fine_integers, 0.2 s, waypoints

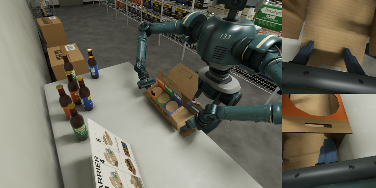R 399 -114 832, 0 77 -64, 100 0 0, 0. L 352 172 817, 0 -43 -90, -100 0 0, 69. Base. Camera 855 501 1507, -39 -65 -65, -86 51 1
39868,-11375,83212,-17030,-16968,-7927,0,35217,17159,81672,19782,-19769,4481,6932,0,0,0

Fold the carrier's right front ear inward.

40008,-11392,83015,-17069,-16942,-7821,0,35209,17158,81129,19842,-19766,4507,6922,-12,45,-1
